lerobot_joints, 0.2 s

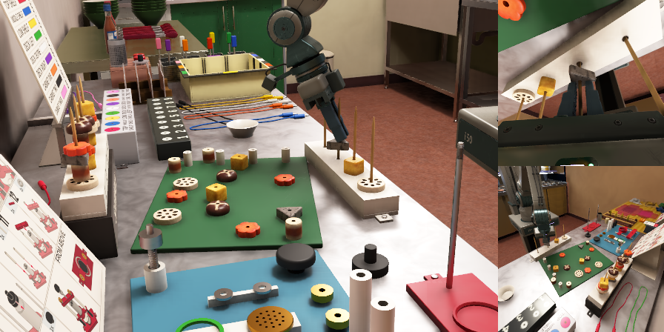R joints 0 34 -15 112 14 61 -1, 431 -59 88, -39 17 -90, -39 -92 -1, 13. Torso joints 489. Base. Camera 690 975 422, -7 -93 -35, -99 10 -5
{"j1.pos": -0.1, "j2.pos": 34.0, "j3.pos": -15.2, "j4.pos": 112.5, "j5.pos": 14.4, "j6.pos": 60.7, "j7.pos": -1.3, "grip.pos": 12, "t1.pos": 489.3, "forward.pos": 0.0, "left.pos": 0.0, "turn_left.pos": 0.0}

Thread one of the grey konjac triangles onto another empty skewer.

{"j1.pos": 0.2, "j2.pos": 36.0, "j3.pos": -14.8, "j4.pos": 112.1, "j5.pos": 14.8, "j6.pos": 60.0, "j7.pos": -1.7, "grip.pos": 12, "t1.pos": 489.1, "forward.pos": 0.0, "left.pos": 0.0, "turn_left.pos": 0.0}
